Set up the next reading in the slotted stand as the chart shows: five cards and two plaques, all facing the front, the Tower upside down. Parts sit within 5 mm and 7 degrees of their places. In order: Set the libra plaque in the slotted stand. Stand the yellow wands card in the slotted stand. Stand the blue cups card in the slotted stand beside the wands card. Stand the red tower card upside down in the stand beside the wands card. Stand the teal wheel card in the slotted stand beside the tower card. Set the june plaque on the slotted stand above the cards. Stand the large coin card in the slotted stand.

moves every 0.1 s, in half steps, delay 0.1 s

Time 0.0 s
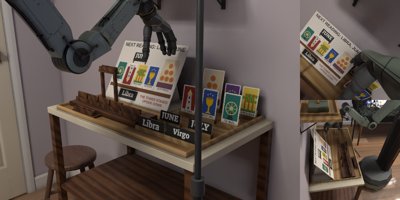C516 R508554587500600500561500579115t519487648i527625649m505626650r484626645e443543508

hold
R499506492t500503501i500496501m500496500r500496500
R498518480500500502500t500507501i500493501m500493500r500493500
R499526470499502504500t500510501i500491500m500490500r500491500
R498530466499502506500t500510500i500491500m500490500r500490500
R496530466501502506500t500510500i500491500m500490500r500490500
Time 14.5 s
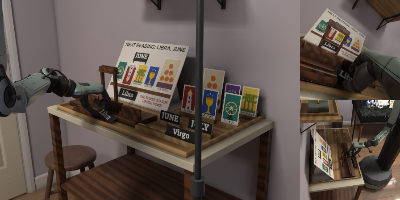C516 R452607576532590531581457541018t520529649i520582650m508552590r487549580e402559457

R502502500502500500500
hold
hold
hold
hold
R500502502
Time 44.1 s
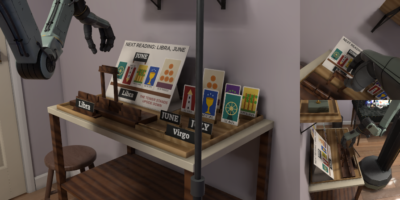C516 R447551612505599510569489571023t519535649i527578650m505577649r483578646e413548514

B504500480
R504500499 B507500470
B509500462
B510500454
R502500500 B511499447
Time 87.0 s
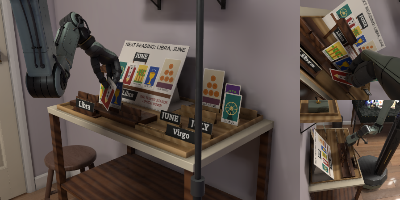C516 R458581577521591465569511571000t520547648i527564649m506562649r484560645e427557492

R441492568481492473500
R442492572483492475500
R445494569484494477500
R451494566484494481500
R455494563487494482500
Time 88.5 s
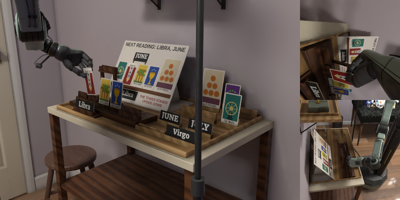C516 R431580618561556444565505576000t520547648i527564649m506562648r483560645e402522545

hold
R500500500
hold
hold
hold
R502506502500498500500
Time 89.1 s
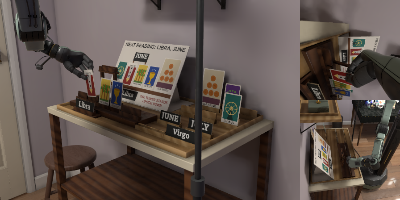C516 R431582618561557445565505576000t520547648i527564649m506562648r483560645e402522545

R503512506498496502500
R503512506499496504500
R505512505499496504500
R502514502
R498512498
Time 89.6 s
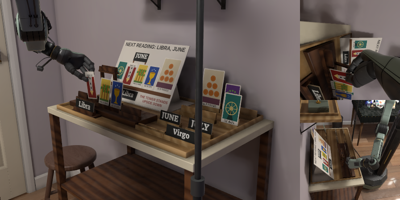C516 R432584619561558446562507578000t520547648i527564649m506562648r483560645e403522546

R494508501
R492504503
R498502502505500505500
R505500495510500510500
R512498486512500510500
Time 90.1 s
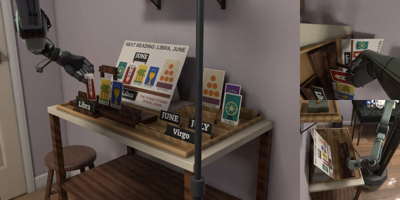C516 R431587620560559447562507578000t520547648i527564649m506562648r483560645e403521546

R514498485512500510500
R508500490507500507500
hold
R500500500
hold
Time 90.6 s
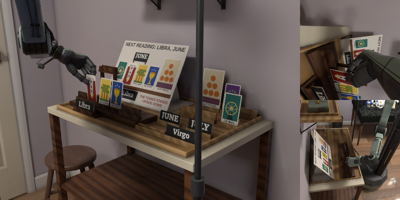C516 R433587617556568452561505579000t520547648i527564649m506562648r483560645e407532537

hold
hold
hold
R498502498509488494500
R497504496516478489500t500505499i500497499m500499500
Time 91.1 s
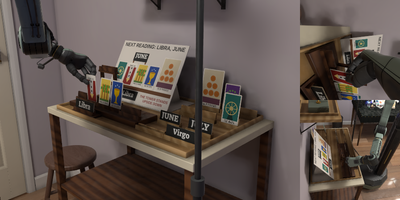C516 R433587617556568452561505579000t520547648i527564649m506562648r483560645e407532537

R499502492513484492500t500502500i500499500
Rt500500499i500501500m500500499
Rt500499500m500500499r500501500
Ri500501500m500501500
Rt500499500i500501500m500501500r500502500
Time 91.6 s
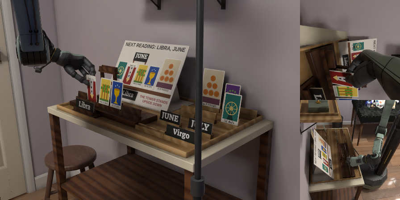C516 R433587617564568464553496585000t519546648i527565650m505563648r483561645e407539528

Rt500497500i500503500m500504500r500504500
Rt500496500i500504500m500504500r500504500
R500500500i500505500m500505501r500505500
Rm500505501r500507500
Rt500499500m500504501r500507500
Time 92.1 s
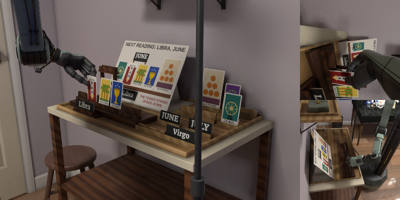C516 R433587617564568464553496585007t519542648i527569650m505568648r483566645e407539528

Ri500501501
Rt500499500i500501500r501502500
hold
hold
Rm500501500
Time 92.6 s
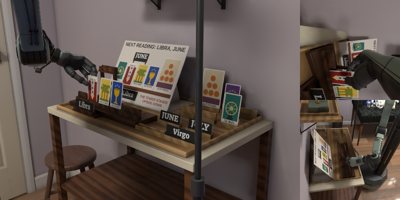C516 R433587617564568464553496585011t519541648i527572650m505571649r484573645e407539528

hold
R498496500
R495484505
R492466510
R485446517
R485432519t500497500i500503500m500503500r500502500
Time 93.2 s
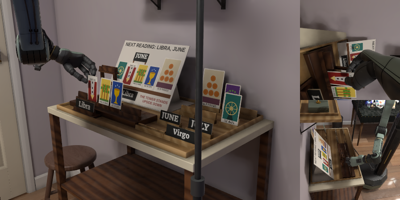C516 R432583618564568464553495585012t519541648i527572650m505572649r484573645e407538529

R514434501501502504500
R549448481504504509500
R577460464506504513500
R592466457507504517500
R597474454505506517500
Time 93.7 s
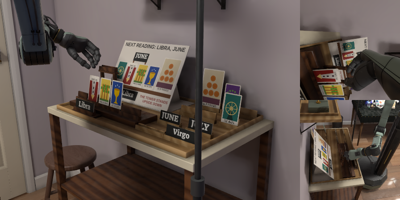C516 R439568617559573465554496584018t519538648i527575650m505575649r484575645e411541527

R595478454505506515500
R593482454506504513500
R597482454506504513500
R599484453505506515500
R597490454505506515500
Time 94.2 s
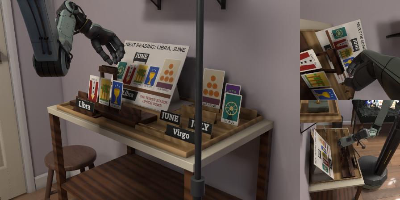C516 R465562604544584469558500582018t519538648i527575650m505575649r484575645e426548517

R597492454507504515500
R597494454506504513500
R597498454506504513500
R597502454506504513500
R597502454504506513500
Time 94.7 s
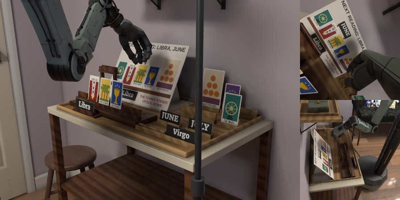C516 R492560591530591472561504579018t519538648i527575650m505575649r484575645e438550511

R597504454504506513500
R597508454506504513500
R595510452506504513500
R595512452506504513500
R595516454506504513500
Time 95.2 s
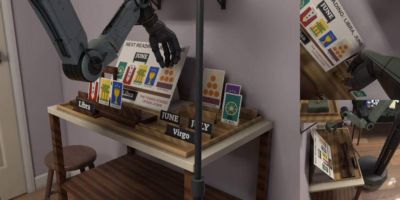C516 R519563578515596476563509577018t519538648i527575650m505575649r484575645e452549507

R595518454506504511500
R595520454506502511500
R593524453506504511500
R593524453506504511500
R593526453506504511500
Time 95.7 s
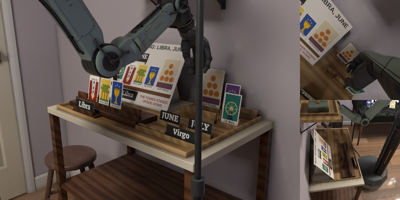C516 R545568566502598481564513575018t519538648i527575650m505575649r484575645e467545502

R591530453506504511500
R587532456506502509500
R582530459505502507500
R563524468503504506500
R543518478503502504500
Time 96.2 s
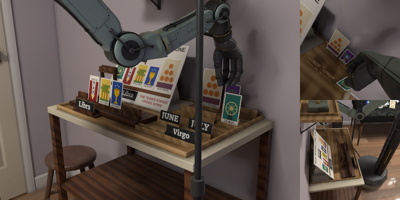C516 R570577553490599486564517575018t519538648i527575650m505575649r484575645e485536498

R523510490
hold
R498500500
hold
hold
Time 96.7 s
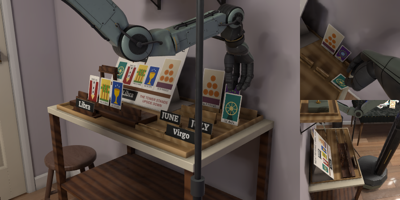C516 R576579550488599488565517574018t519538648i527575650m505575649r484575645e489533497

hold
R498514500
R496530501
R495538497500500502500
R495536495t500501500m500499500r500499500
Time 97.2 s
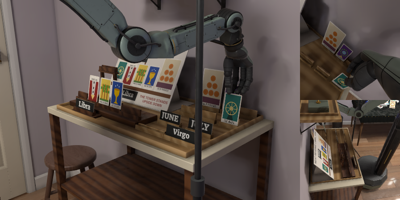C516 R575584550488599488565517574018t519538648i527575650m505575649r484575645e488534497

R495532495t500504500i500496500m500496500r500496500
R497524496r500496500
R498512498t500504500i500496500m500496500r500495500
Rt500503500i500496500m500496500
Rt500499500i500501500m500501500
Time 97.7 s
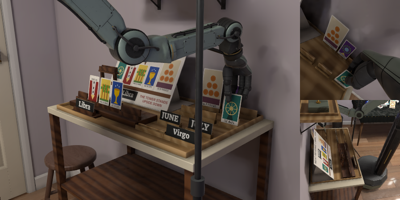C516 R574590549487598488565517574009t519542648i527570650m505570649r484570645e487535496

R500500500t500503500i500498500m500499500r500496500
Rt500500501i500499500r500499500
Rt500503500i500496500m500496500r500497500
Rt500505500i500496500m500496500r500496500
Ri500496500m500496500
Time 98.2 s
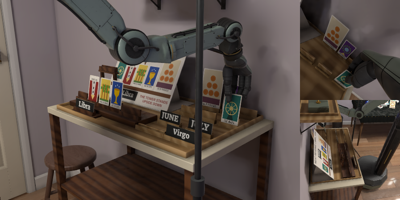C516 R574590549488598488565517574004t519544649i527567650m505568650r484566645e487535496

Rt500501500i500495500m500496500
Rt500502499i500499500m500501500r500498500
Rt501506498i500498499m500501500
Rt501510497i500497498m500500499
Rt501510497m500498499
Rt501510497i499496498r500499500
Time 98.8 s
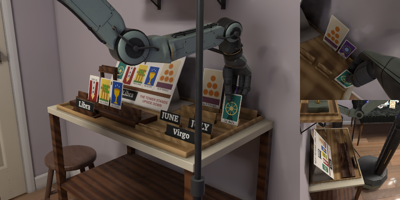C516 R574590549487598488565517574000t520547648i527564650m505565649r484561645e487535496

R502496502i499495498
R505476505r500498499
R503454508
R483442509500500498500r500498499
R455444508
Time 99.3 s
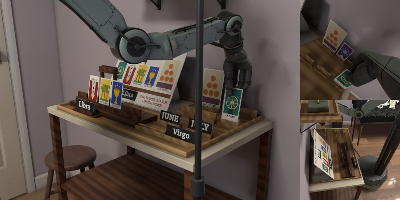C516 R574583550488599488565517574000t520549648i527564649m505564649r484561645e488534497

R426458507500500498500
R405476505
R394486507498498498500
R392486510
R393488514500500500500
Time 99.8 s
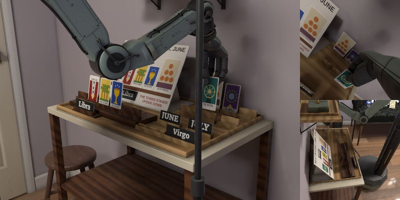C516 R551574552492599488565515575000t520549648i527564649m505564649r484561645e473545495

R393490515500500500500
R392492520498500500500
R392494522498500498500
R393496526
R394496530500498500500
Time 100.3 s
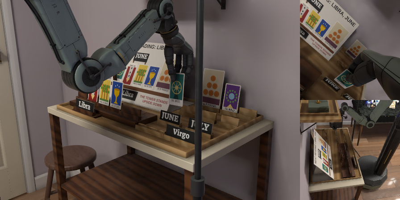C516 R521571557495599488566513574000t520549648i527564649m505564649r484561645e453554492

R394498534500498498500
R397500535t500508497m500499499
R397500537500500500500
R398502541500500498500
R401504547
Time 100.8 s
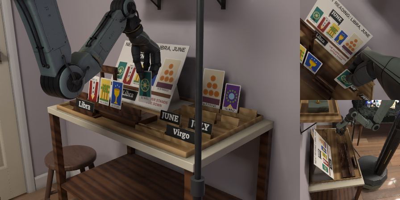C516 R492571567497599488566511575000t519549648i527564649m505564648r484561645e439557489

R403504548500498498500
R405504550
R406504554502500500500
R409502559502500498500
R412502563
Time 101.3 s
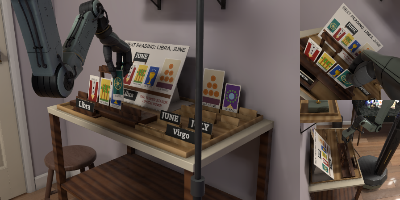C516 R465572581501599487566509575000t519548648i527564649m505564648r484561645e432557491

R415502566500498498500
R417502568
R420500572502500500500
R424498575502500498500
R427498578
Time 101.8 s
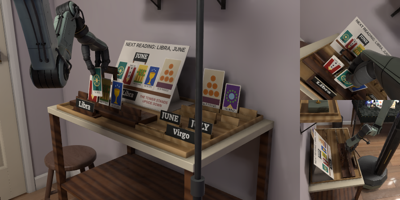C516 R442572601503599487566508575000t519548648i527564649m505564648r484561645e426554505

R430498582502500498500
R434496585
R441496586502498500500
R451506578502498500500
R465516563
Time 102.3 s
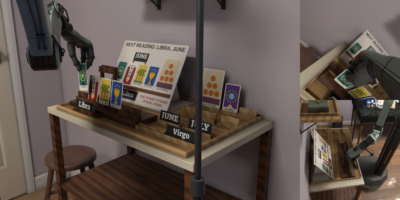C516 R423572624506599487565506575000t519549648i527564649m505564648r484561645e417543524

R483524540502500500500
R499528516
R507522503
hold
hold
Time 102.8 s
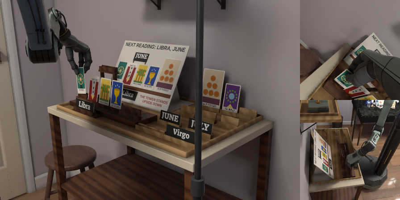C516 R420578632506599487566506575000t519549648i527564649m505564648r484561645e415538531

hold
hold
R505506503500498502500t500507498m500499500r501498499
R507514505
R507516505500498502500
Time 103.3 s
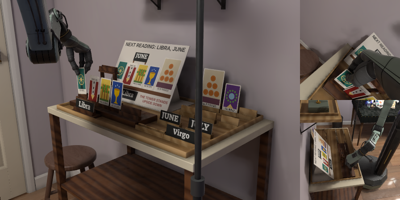C516 R421579632505599487565506576000t519548648i527564649m505563648r484560645e415539531

R505514505501498504500
R502514502
R500514498
R494508501
R492502503
